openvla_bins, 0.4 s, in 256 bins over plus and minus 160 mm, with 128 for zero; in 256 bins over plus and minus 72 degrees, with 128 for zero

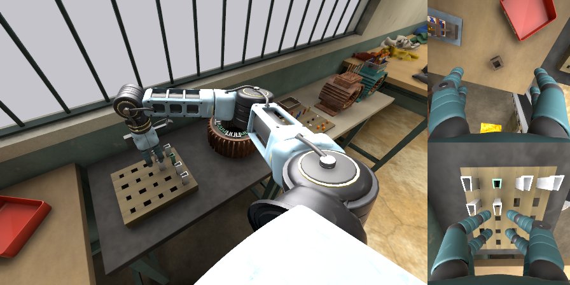R -204 51 601, 1 69 72, 54 61 -58, 24, tips 18 -20 131, 19 20 132, -19 19 131, -19 -19 131. L -538 211 218, 0 69 72, 66 -54 52, 112, tips 19 66 131, 19 -66 131, -19 -66 131, -19 66 131. Base. Head -49 46. Camera 592, 0 -69 -72

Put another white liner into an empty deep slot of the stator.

128 135 135 128 128 128 53 128 128 128 128 128 128 128 128 128 128 128 128 128 128 128 128 128 128 255 128 128 128 128 128 128 128 128 128 128 128 128 128 128 128 128 128
